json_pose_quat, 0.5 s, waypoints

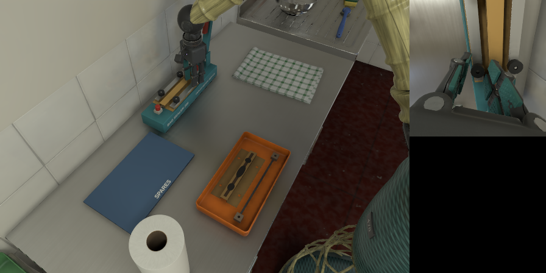R 761 -470 93, 0 0 -100, 76 -66 0, 33. Base. Camera 520 365 832, 15 -60 -78, -97 -23 -1
{"arm": {"position": [0.761, -0.470, 0.093], "rotation": [0.000, -0.910, -0.415, 0.002], "gripper": 0.033}, "base": [0.000, 0.000, 0.000]}

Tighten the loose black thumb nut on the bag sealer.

{"arm": {"position": [0.760, -0.471, 0.093], "rotation": [0.004, -0.522, -0.853, 0.002]}}
